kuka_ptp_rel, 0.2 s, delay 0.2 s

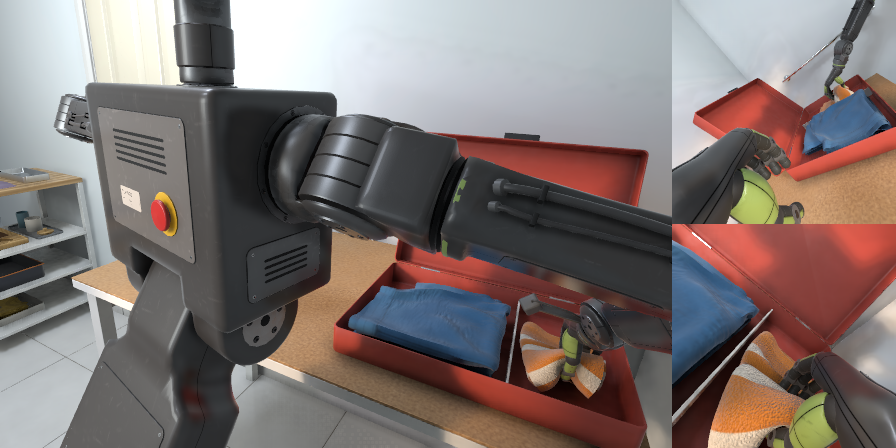R joints 57 77 -90 100 45 -17 40, 477 -382 47, 15 5 -99, 96 23 16, 41, tips 16 20 124, 20 78 124, 3 76 124, -12 75 121, -27 75 110. L joints 50 92 -72 126 144 -20 -75, 373 224 201, 26 -39 -88, -47 75 -47, 42, tips 15 -18 124, 21 -75 125, 4 -75 125, -13 -76 122, -28 -77 110. Torso joints 464. Base. Camera -253 -436 501, 73 61 -33, 65 -76 4

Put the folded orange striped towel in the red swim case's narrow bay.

R: PTP_REL {A1 2.92, A2 0.61, A3 -2.38, A4 0.70, A5 4.21, A6 -2.05, A7 -3.38}
R: GRIP(72.4)
R: SET_thumb({thumb_x -0.6, thumb_y -5.1, thumb_z 1.1})
R: SET_index({index_x 0.2, index_y 5.8, index_z 0.8})
R: SET_middle({middle_x -0.3, middle_y 6.1, middle_z 0.7})
R: SET_ring({ring_x 0.0, ring_y 6.8, ring_z 0.2})
R: SET_little({little_x -0.3, little_y 5.7, little_z -1.1})
L: PTP_REL {A1 -0.03, A2 -0.02, A3 -0.05, A4 -0.02, A5 0.07, A6 0.04, A7 -0.13}
L: GRIP(41.8)
